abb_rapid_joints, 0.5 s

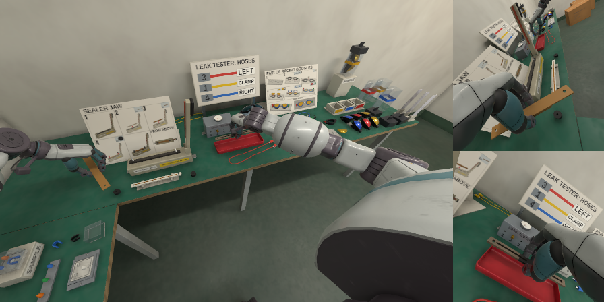R joints 41 58 -31 107 25 -58 51, 729 -422 108, 18 -3 -98, 96 -20 18, 10, tips 21 44 153, 34 74 155, 8 75 154. L joints 83 44 -65 75 98 -64 -53, 807 240 142, 0 0 -100, -30 95 1, 22, tips 22 -36 153, 34 -78 155, 10 -79 154. Torso joints 492. Base. Camera 176 -40 706, 58 -34 -74, -50 -86 0
T_ROB_R: MoveAbsJ [41.4,58.1,-30.6,106.8,24.6,-58.2,51.5], vmax, fine, tool0;
T_ROB_R: g_MoveTo 10.3;
T_ROB_R: Set_thumb [21.2,43.8,152.7];
T_ROB_R: Set_index [33.6,74.4,154.5];
T_ROB_R: Set_middle [8.2,74.5,154.2];
T_ROB_L: MoveAbsJ [82.9,44.3,-65.1,74.9,98.2,-64.4,-52.9], vmax, fine, tool0;
T_ROB_L: g_MoveTo 22.0;
T_ROB_L: Set_thumb [21.9,-36.2,153.4];
T_ROB_L: Set_index [34.2,-78.4,155.0];
T_ROB_L: Set_middle [9.7,-78.9,153.8];
Set_torso [491.8];
Set_base [0.0,0.0,0.0];

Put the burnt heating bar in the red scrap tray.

T_ROB_R: MoveAbsJ [39.4,57.4,-30.5,100.4,22.9,-50.1,50.4], vmax, fine, tool0;
T_ROB_R: g_MoveTo 0.0;
T_ROB_R: Set_thumb [23.5,65.5,144.8];
T_ROB_R: Set_index [31.7,62.6,150.5];
T_ROB_R: Set_middle [7.7,63.9,149.5];
T_ROB_L: g_MoveTo 7.1;
T_ROB_L: Set_thumb [25.6,-61.5,145.3];
T_ROB_L: Set_index [31.7,-64.2,150.8];
T_ROB_L: Set_middle [8.8,-68.5,149.3];
